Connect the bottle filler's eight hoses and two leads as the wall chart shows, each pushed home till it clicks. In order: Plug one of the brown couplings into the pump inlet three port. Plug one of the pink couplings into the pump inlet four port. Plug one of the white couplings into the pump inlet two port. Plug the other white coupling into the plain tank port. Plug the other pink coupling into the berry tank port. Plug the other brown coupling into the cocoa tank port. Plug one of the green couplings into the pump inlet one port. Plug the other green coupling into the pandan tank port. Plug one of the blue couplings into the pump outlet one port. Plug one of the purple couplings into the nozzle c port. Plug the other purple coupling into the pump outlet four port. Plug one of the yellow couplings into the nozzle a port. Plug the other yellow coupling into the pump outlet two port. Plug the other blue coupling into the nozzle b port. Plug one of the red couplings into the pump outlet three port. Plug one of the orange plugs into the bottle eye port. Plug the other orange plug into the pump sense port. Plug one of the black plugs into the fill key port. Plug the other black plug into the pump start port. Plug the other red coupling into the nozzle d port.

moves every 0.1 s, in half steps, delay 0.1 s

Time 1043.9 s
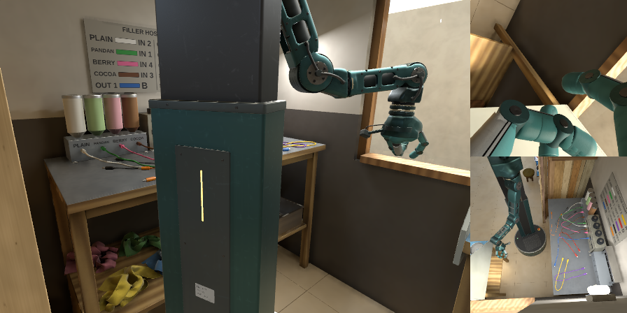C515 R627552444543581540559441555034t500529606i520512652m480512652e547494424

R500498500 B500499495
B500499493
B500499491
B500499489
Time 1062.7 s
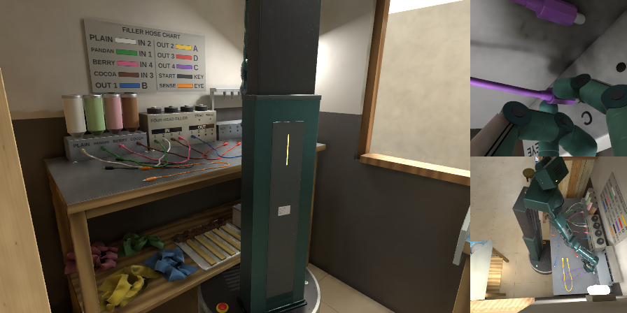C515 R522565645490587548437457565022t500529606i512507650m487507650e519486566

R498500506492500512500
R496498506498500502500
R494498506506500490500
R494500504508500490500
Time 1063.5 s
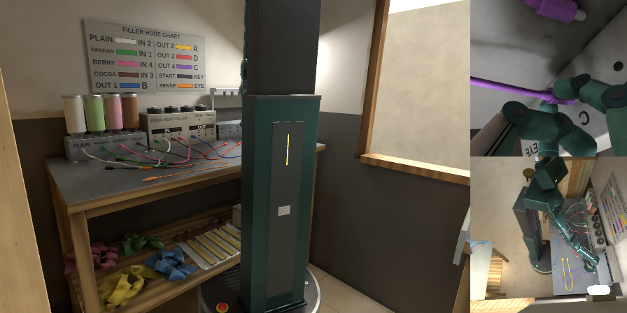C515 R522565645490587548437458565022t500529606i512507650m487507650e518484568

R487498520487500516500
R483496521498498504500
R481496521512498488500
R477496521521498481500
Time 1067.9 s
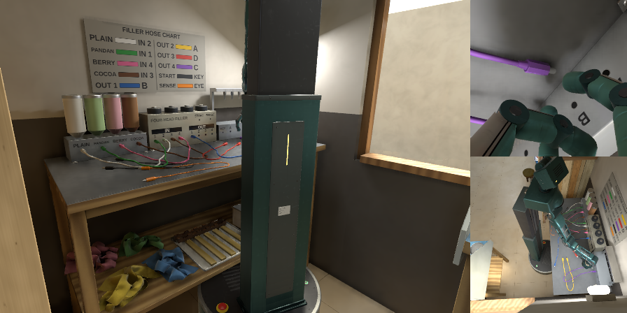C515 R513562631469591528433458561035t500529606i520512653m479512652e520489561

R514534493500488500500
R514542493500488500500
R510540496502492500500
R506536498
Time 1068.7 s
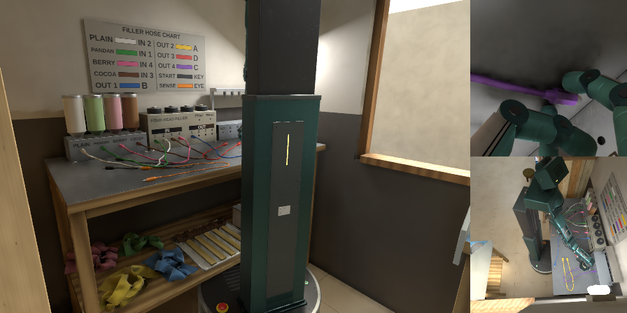C515 R516574630466591526428458555035t500529606i520512653m479512652e521487564

hold
Ri492495500m509495501
Ri478487489m521488490
Ri477487486m523487486
Ri477487484m523487484
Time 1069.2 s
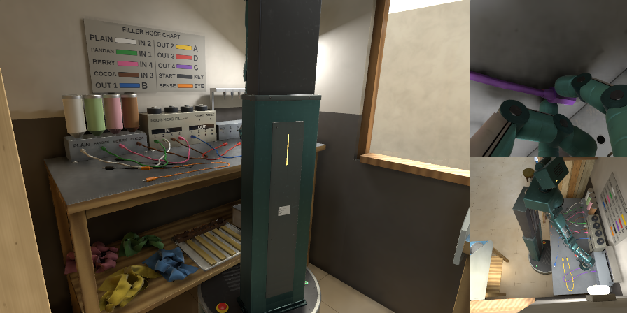C515 R516574630466591526428458556023t500529606i513507651m487508651e521487564

Ri478487484m522487484
Ri478487484m522487484
hold
hold
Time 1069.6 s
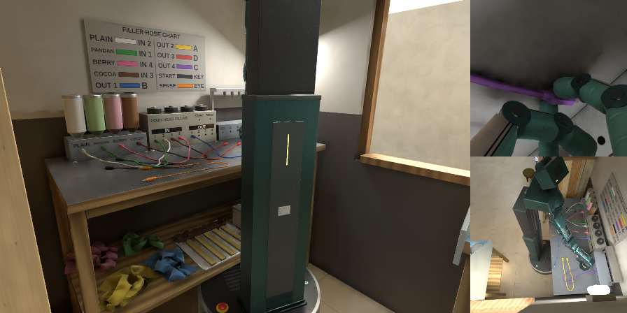C515 R516574630467591526428458556022t500529606i512507650m487507650e521487564

hold
R500474500500500502500
R498446498502500504500
R489430486506500508500
R473424469510500512500
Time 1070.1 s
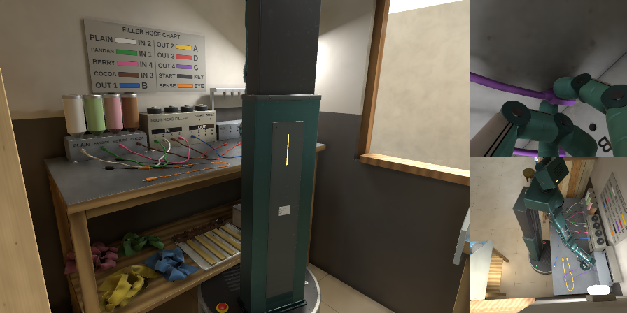C515 R516568630465590527429456555022t500529606i512507650m487507650e521489561

R452434450513498517500
R432450433513498519500
R421470423509500514500
R417486421
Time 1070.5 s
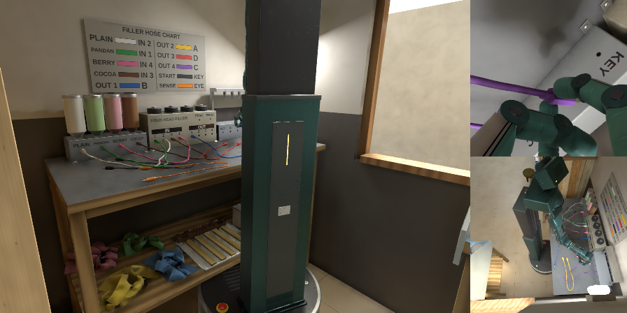C515 R506554620456583534434445551022t500529606i512507650m487507650e520497543

R417504423498500498500
R419518427492500492500
R426530445488508490500
R439536472486520487500
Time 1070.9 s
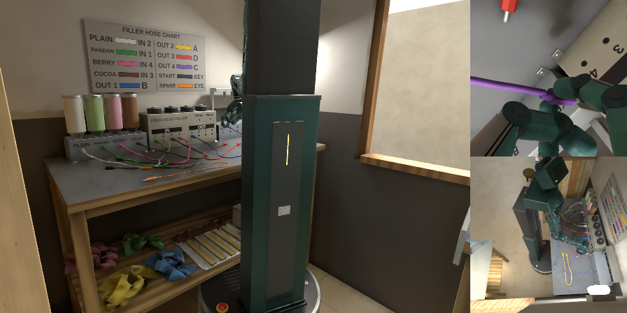C515 R488554603457584534434446552022t500529606i512507650m487507650e517500529

R460534503488528490500
R481524525494530496500
R495512522498520500500
hold
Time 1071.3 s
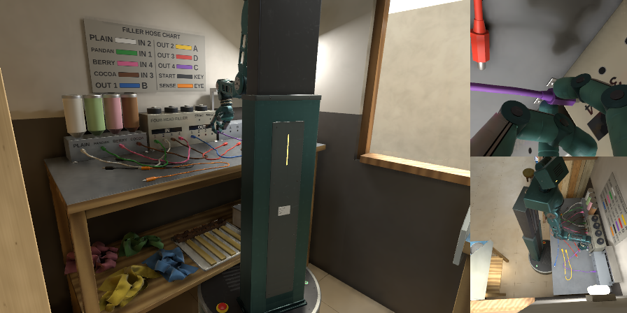C515 R479561602470589535441454567022t500529606i512507650m487507650e513499534

R502500500
hold
hold
R496506504498500500500
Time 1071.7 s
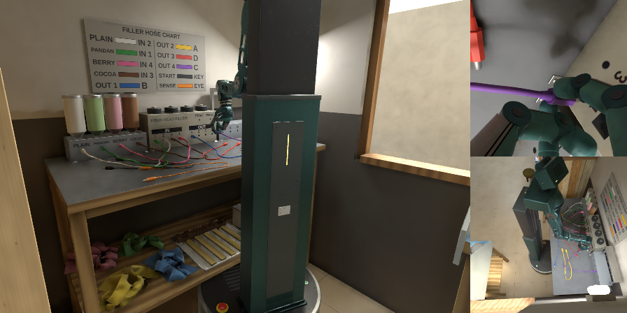C515 R480562603471589535444454569022t500529606i512507650m487507650e512499535

R492512508498502498500
R490514510498502498500
R492514510498502498500
R494508508
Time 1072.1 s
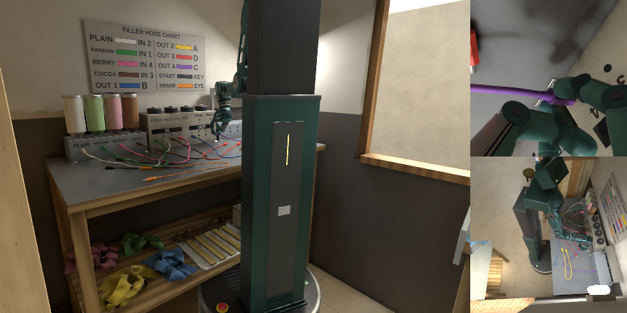C515 R478564605472590534444456570022t500529606i512507650m487507650e511498537

R494502506
R494500506
R494500506
R496500506
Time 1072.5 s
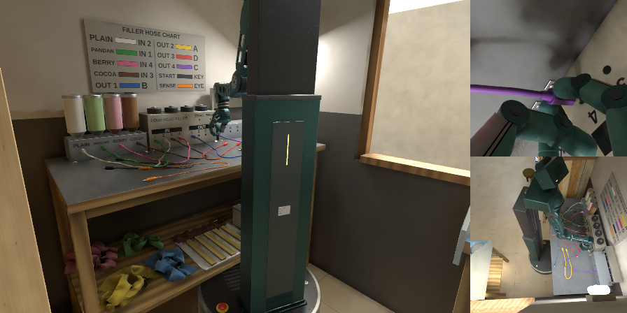C515 R477565606473590534444456570022t500529606i512507650m487507650e510497539

R496500506498500502500
R496498506494500508500
R498498506492500512500
R496500506498500504500
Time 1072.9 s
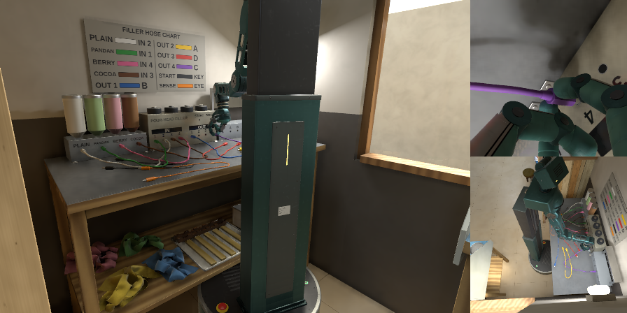C515 R476565607471590532445457571022t500529606i512507650m487507650e509497541

R494500506508500492500
R494500504508500490500
hold
hold
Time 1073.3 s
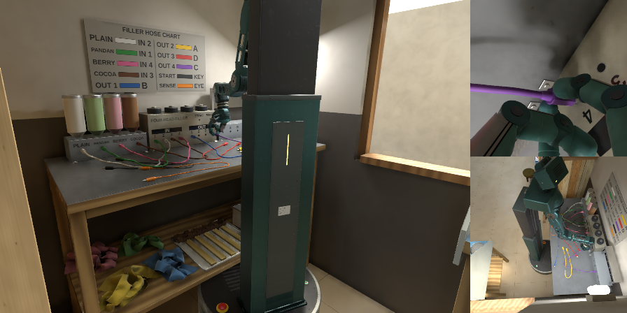C515 R476565608472590534444456571022t500529606i512507650m487507650e509497541

hold
R494500512494500508500
R487498518489500514500
R483496521498500504500
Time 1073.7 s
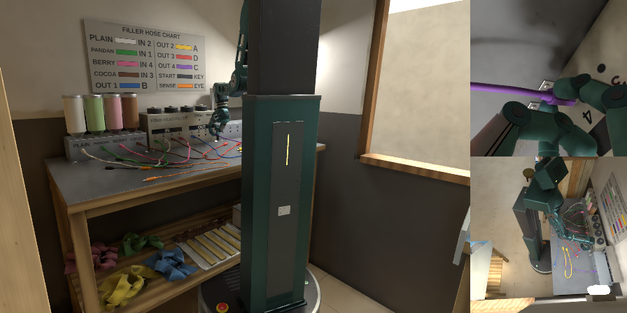C515 R476565608471590532445457572022t500529606i512507650m487507650e509496542

R481496519510500488500
R479496519519500483500
R477496523519500483500
R477498525508500498500
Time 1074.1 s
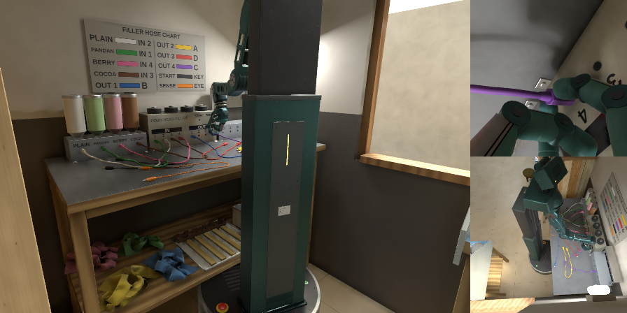C515 R475565609475591534443458571022t500529606i512507649m487507649e507496543

R481496527493500514500
R483494527487498522500
R483494527489498520500
R479494525504500504500
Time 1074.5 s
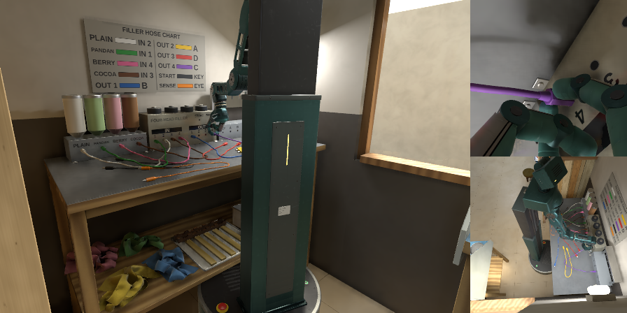C515 R474565610472591531445458572021t500529606i512507649m487507649e507495546

R477496523517500487500
hold
R481496523506498502500
R487496518
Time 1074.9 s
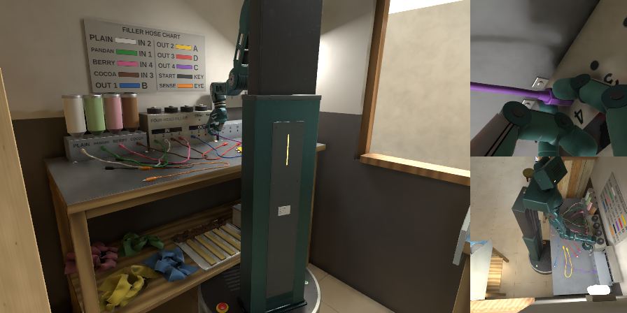C515 R474565610476591533444459572021t500529606i512507649m487507649e506495545

R494498510
R498500504
R500500500
R500500500
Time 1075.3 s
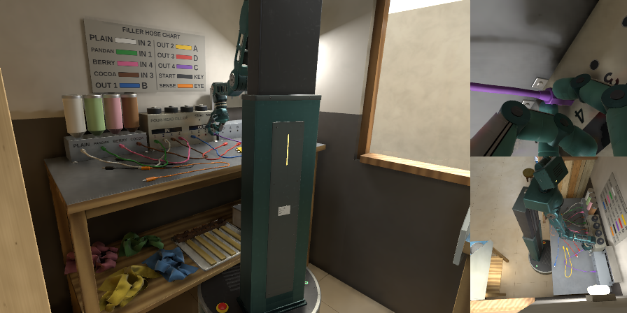C515 R474565610473590534444457571022t500529606i512507649m487507649e507496544

R500500500500500500500
hold
hold
Ri495497496m506497495
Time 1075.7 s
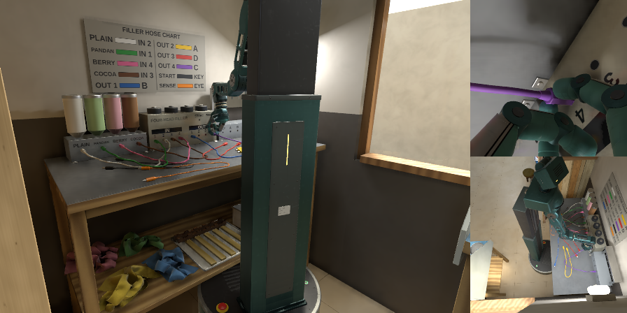C515 R474565610472590534444456571022t500529606i512507649m487507649e508496543

Ri511506498m489506498
Ri511506498
Ri511506497m489506497
Ri507504502m493504502
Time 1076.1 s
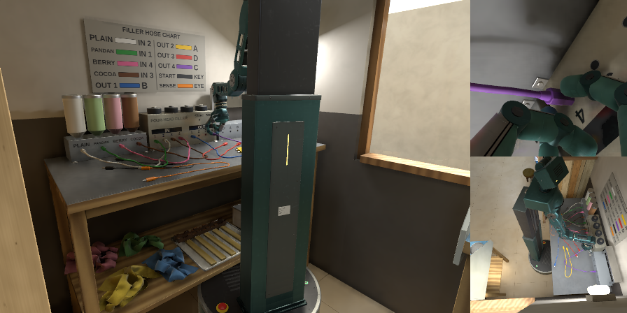C515 R474565610473590534444456571034t500529606i520512647m479512647e508496543

Ri501500504m500500504
Ri497498505m504498505
Ri496498503
hold
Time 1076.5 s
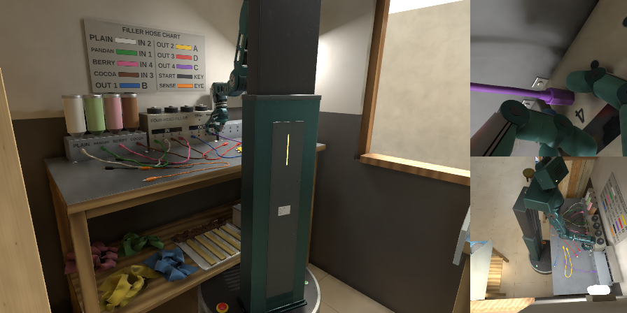C515 R474565610473590534444456571037t500529606i522513651m477513651e508496543

Rm501499501
hold
hold
R511480486508496506500
R523460471514486513500
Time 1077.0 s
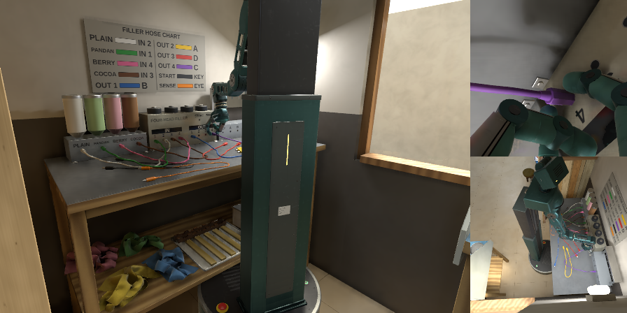C515 R474564609472590535444455570035t500529606i521512652m479512653e508496543

R542456450513464515500
R554460436512440512500
R559468432508428508500
R557476432504422506500
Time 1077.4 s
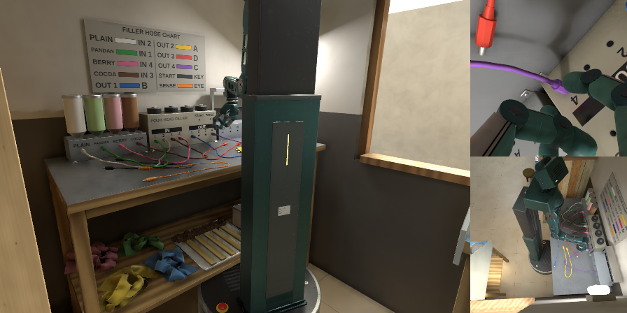C515 R483555598453583530430444545035t500529606i521512652m479512653e516500528

R552486434502420504500
R551494432500420502500
R551500432500420500500
R551506432500420498500
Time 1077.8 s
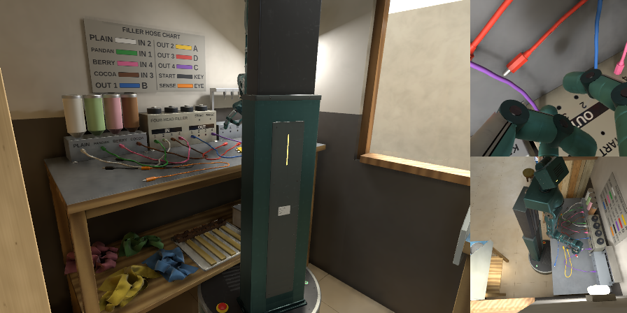C515 R494552582441581498419441499035t500529606i521512652m479512653e520501518

R547514432502420496500
R545522430502420492500
R543532430504422490500
R539536433506426490500
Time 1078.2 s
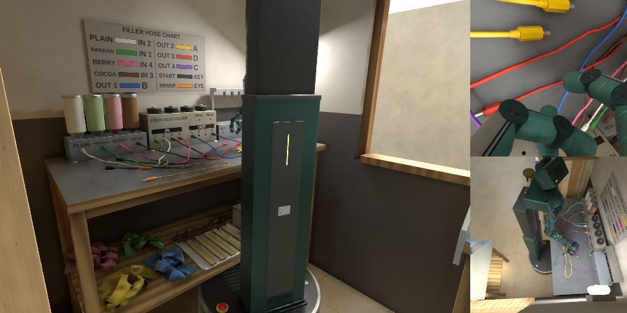C515 R505556567455583468432445452035t500529606i521512652m479512653e520501512

R530530447508440492500
R521522463506458496500
R513512480502478498500
R504504494
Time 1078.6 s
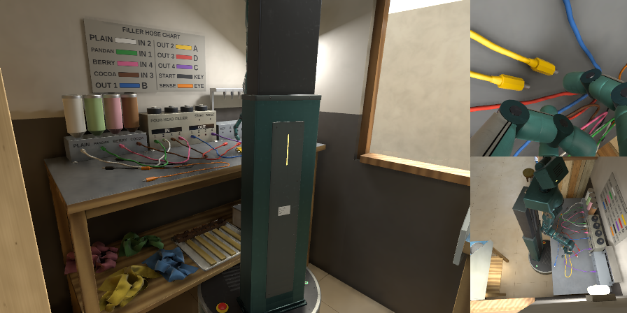C515 R512562556474586457454450427035t500529606i521512652m479512653e520500502

hold
hold
R498518500500502500500
R498534500502504500500
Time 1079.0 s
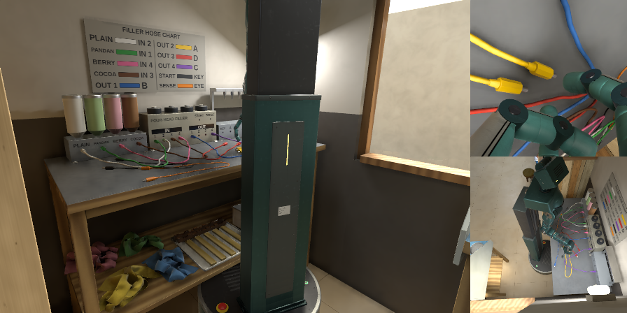C515 R512562556474587457455450426035t500529606i521512652m479512653e520499502

R498542500502506500500
R500542500
R500536502500502500500
R500526502
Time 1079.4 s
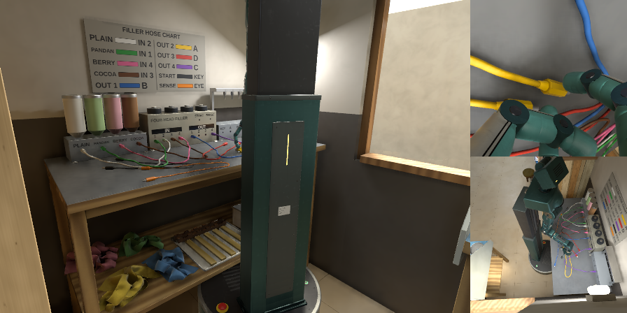C515 R511571556473587458453450427035t500529606i521512652m479512653e520500502

R500514500
hold
R500500500
hold
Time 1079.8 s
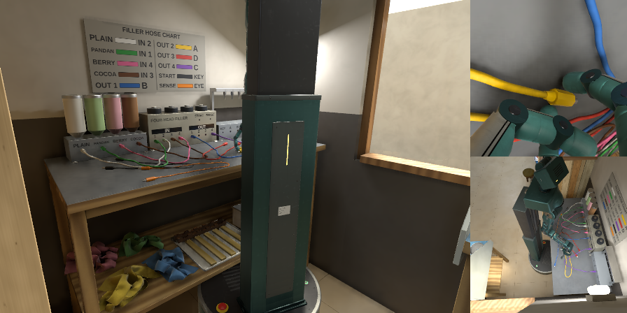C515 R511574556473587458452450428035t500529606i521512652m479512653e520500503

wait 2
Ri485491498m516491497
Ri478487488m523487487
Ri477487486m523487485
Ri478487484m522487484
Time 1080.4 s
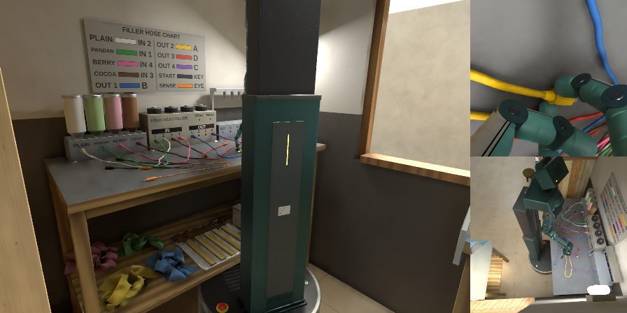C515 R511574556473587458452450427023t500529606i513507651m487508651e520500503

Ri478487484m522487484
hold
hold
hold
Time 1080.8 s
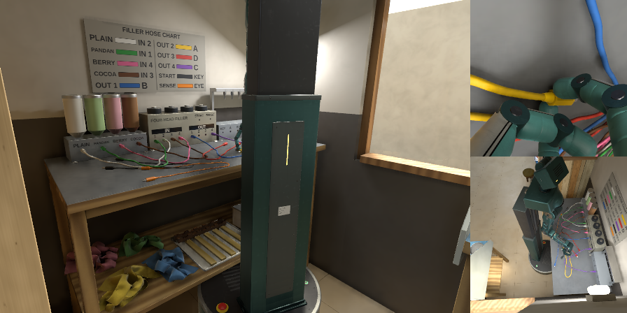C515 R511574556473587458452450428022t500529606i512507649m487507650e520500503

hold
hold
R500472502498502502500
R500446504498504502500
R495438518498518502500
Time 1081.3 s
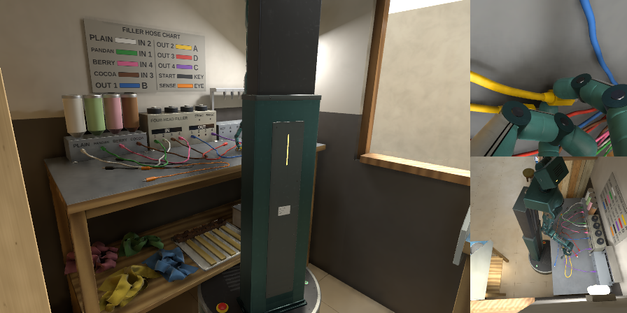C515 R511570556472586458452450428022t500529606i512507649m487507650e520500503

R491442534498536502500
R488460548500550500500
R488480554502556496500
R486490558502560496500
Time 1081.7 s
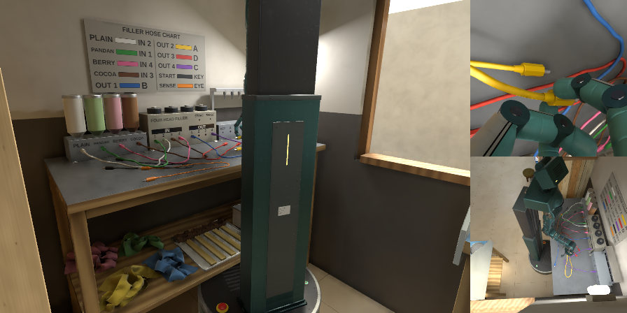C515 R509560564461586468433450445022t500529606i512507649m487508650e520500506

R484490555502560496500
R482490555502560494500
R484488557500562496500
R490484564500564504500
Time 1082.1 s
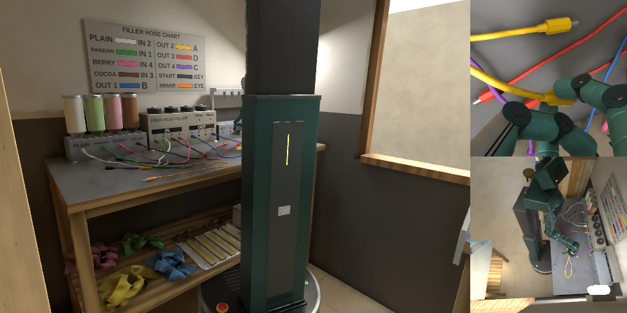C515 R505558577454588489414453479022t500529606i512507649m487508650e520501513

R495478574500566512500
R505478584501566518500
R513480593503568518500
R512492597504570510500
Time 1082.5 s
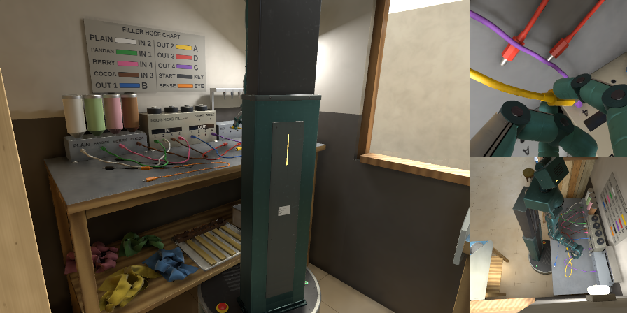C515 R505553595447583515420445522022t500529606i512507649m487508650e520501523

R508506598500570498500
R502522594492566488500
R497534586487554483500
R488538566488534488500
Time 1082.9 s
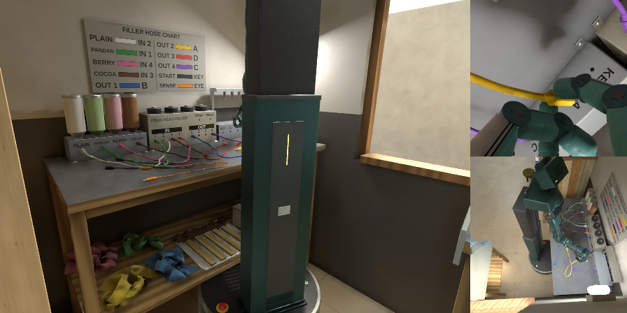C515 R507556616462585536439448559022t500529606i512507649m487508650e520498537

R484532541492516492500
R489518518496506496500
R496504504
hold
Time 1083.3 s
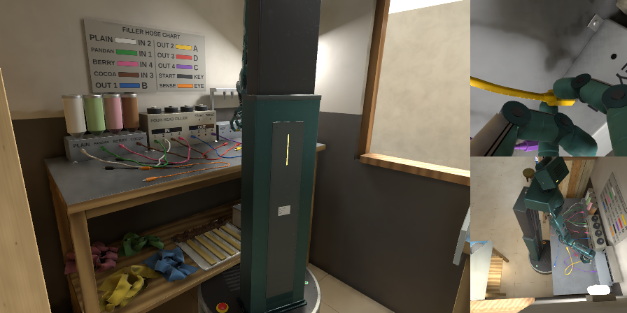C515 R505562624471589535443455569022t500529606i512507649m487508650e517494550

hold
hold
R496508506504500502500
R494514508508498506500
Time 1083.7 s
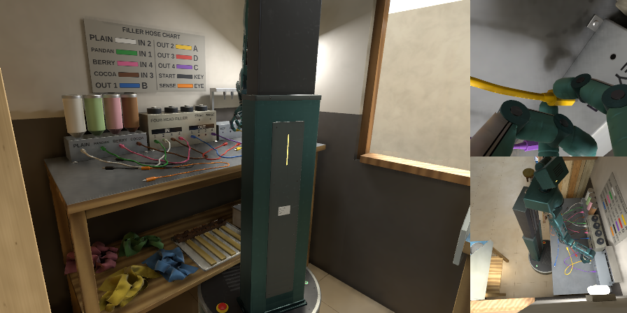C515 R505562624471589536443454569022t500529606i512507649m487508650e517494550

R494518508508498508500
R494516508508498506500
R492510508506498504500
R492504508
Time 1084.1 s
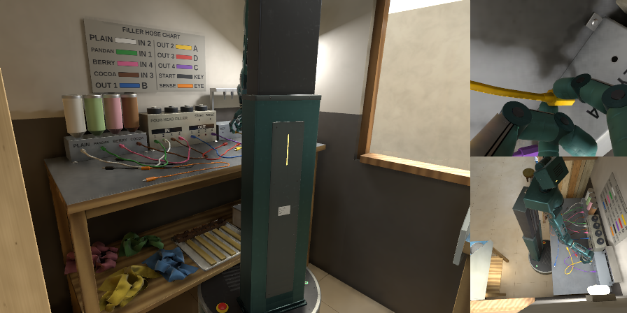C515 R503565626466585540445448565022t500529606i512507649m487508650e517494550

R494500508
R496500506
R496500506
R496500506
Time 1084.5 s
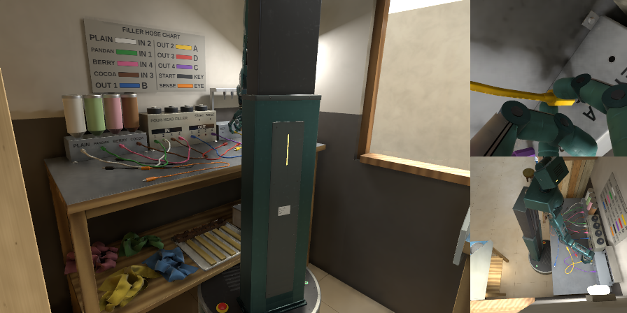C515 R502566627466585540445447565022t500529606i512507649m487508650e517494551

R496498506494500508500
R498498506490500512500
R496500508498500502500
R494500506508500490500
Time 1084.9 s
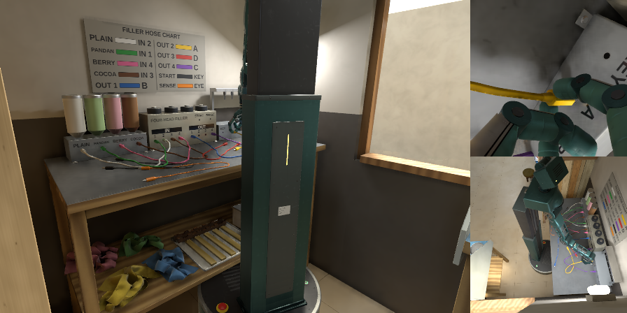C515 R501565628462585537447447567022t500529606i512507649m487508650e518492554

hold
hold
R496500506
hold
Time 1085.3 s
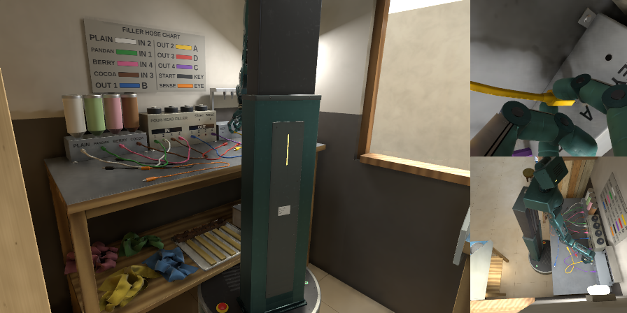C515 R501565628466585540445447565022t500529606i512507649m487508650e517493553

hold
hold
R492500512494500508500
R485498519489500514500
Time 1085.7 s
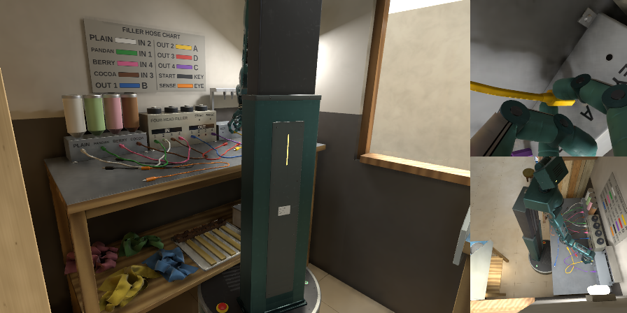C515 R501566628465585540446447565022t500529606i512507649m487508650e517493553

R483496523498500504500
R481498521510500488500
R477496521519498481500
R475494523519498483500
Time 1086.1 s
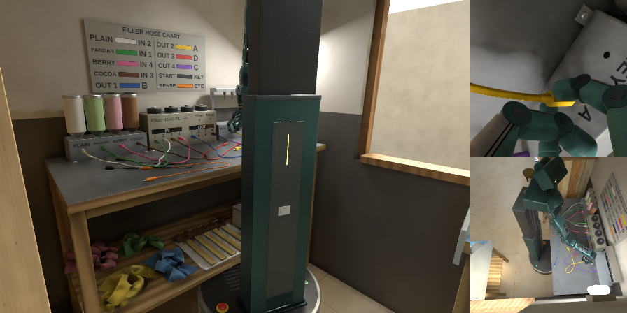C515 R500566630467586539445449566022t500529606i511506648m487508650e516491556

R477496527508500496500
R479498531493500514500
R483496527485498521500
R483494529489498520500
